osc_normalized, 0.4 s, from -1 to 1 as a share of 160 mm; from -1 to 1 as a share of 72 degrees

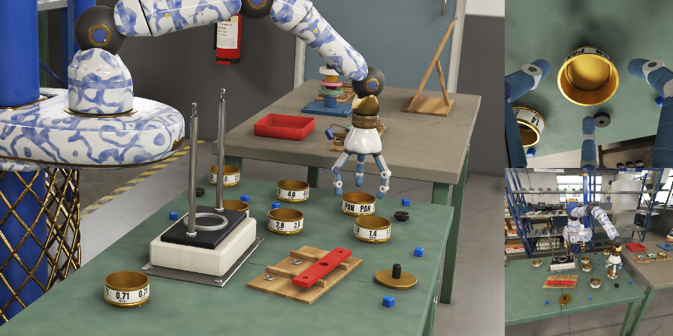R 598 259 802, 0 0 -100, 76 65 0, 94, tips 0 -55 147, 48 28 147, -48 28 147. Base. Camera 903 -1625 1384, -28 92 -28, 95 30 4

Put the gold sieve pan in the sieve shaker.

[0.003, -0.007, -0.144, 0.000, 0.000, 0.000, -0.19, 0.000, 0.000, 0.000, -0.021, -0.011, 0.000, 0.021, -0.011, 0.000, 0.000, 0.000, 0.000]
